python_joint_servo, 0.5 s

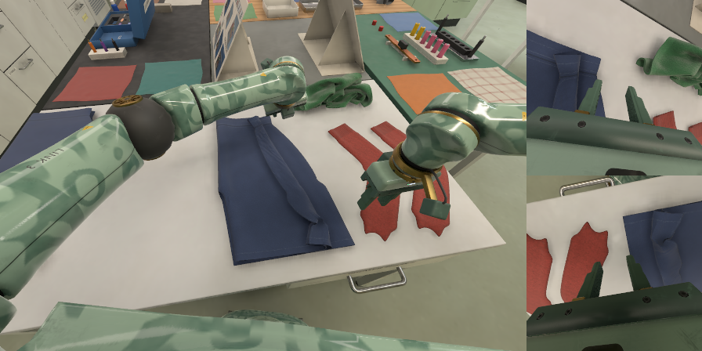R joints 111 53 -116 127 -116 83 -150, 391 -212 915, -1 6 -100, -30 95 6, 40. L joints 84 0 -84 54 65 -78 104, 692 -5 904, 59 0 -81, 28 -94 21, 40. Torso joints 298. Base. Head 5 55. Camera 154 6 1323, 57 5 -82, 9 -100 0
right.servo_j([1.940, 0.929, -2.019, 2.209, -2.020, 1.451, -2.614])
right.gripper.move(0.040)
left.servo_j([1.466, -0.007, -1.466, 0.937, 1.139, -1.363, 1.821])
left.gripper.move(0.040)
torso.move(0.298)
base.move(0.000, 0.000, 0.000)
head.move(0.089, 0.960)

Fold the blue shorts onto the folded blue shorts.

right.servo_j([1.958, 0.928, -2.012, 2.207, -2.002, 1.469, -2.627])
left.servo_j([1.475, -0.001, -1.460, 0.956, 1.153, -1.387, 1.833])
